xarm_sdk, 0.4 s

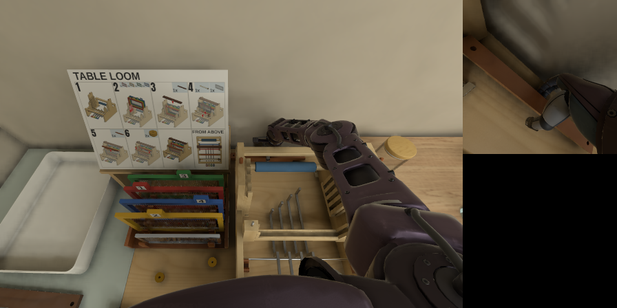R 550 -239 783, -38 7 -92, 91 -16 -39, 47, tips 13 9 104, 20 69 105, 5 69 105, -8 34 56, -18 33 50. Base. Head -10 56. Camera 121 -14 1487, 55 -10 -83, -17 -99 0
arm.set_servo_cartesian([550.3, -239.1, 783.2, -157.2, -0.2, 80.0])
arm.set_gripper_position(498)
arm.move_thumb(12.6, 9.3, 104.1)
arm.move_index(20.0, 69.0, 105.4)
arm.move_middle(5.1, 69.2, 104.9)
arm.move_ring(-8.3, 33.7, 55.9)
arm.move_little(-18.1, 32.9, 50.5)
base.move(0.0, 0.0, 0.0)
head.move(-9.9, 55.9)

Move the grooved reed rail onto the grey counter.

arm.set_servo_cartesian([549.5, -239.7, 780.6, -157.1, -0.1, 80.0])
arm.set_gripper_position(363)
arm.move_thumb(12.6, 15.3, 104.1)
arm.move_index(20.0, 61.9, 105.5)
arm.move_middle(5.1, 62.0, 105.4)
arm.move_ring(-8.5, 33.9, 55.7)
arm.move_little(-18.0, 32.9, 50.6)
base.move(-0.2, -0.2, 0.0)
